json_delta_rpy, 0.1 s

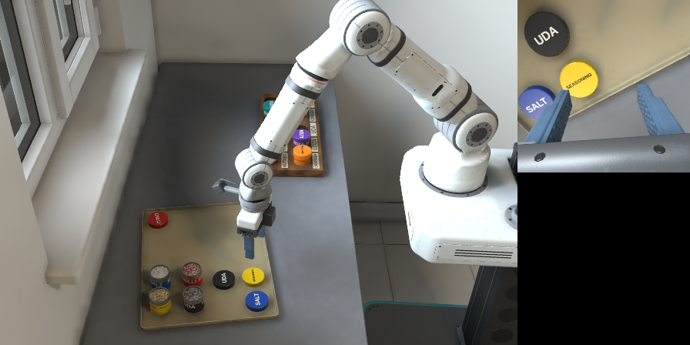R 531 175 90, -1 -1 -100, -26 -97 1, 66. Base. Camera 449 1318 1196, 5 -79 -62, -100 -7 0

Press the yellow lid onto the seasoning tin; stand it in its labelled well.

{"arm": {"position": {"x": 0.1, "y": 8.6, "z": -11.2}, "rotation": {"roll": 0.1, "pitch": -0.2, "yaw": 0.8}}}
